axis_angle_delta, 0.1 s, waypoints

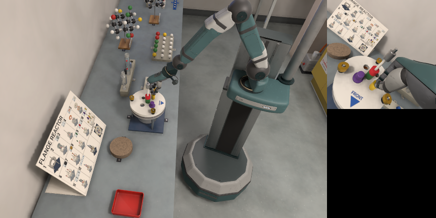R 251 -481 196, 9 -3 -100, 24 -97 5, 0, tips 16 40 124, 17 51 126, 6 43 68. Base. Camera 1177 -126 1173, -64 -20 -74, -35 93 5

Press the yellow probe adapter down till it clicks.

position: 0.0 -0.1 -0.8; rotation: 0.70 -0.07 -0.71 0.5; gripper: 0.0; thumb: 0.0 1.0 -0.4; index: 0.1 -0.9 -0.4; middle: 0.0 0.0 0.0
base: 0.0 0.0 0.0
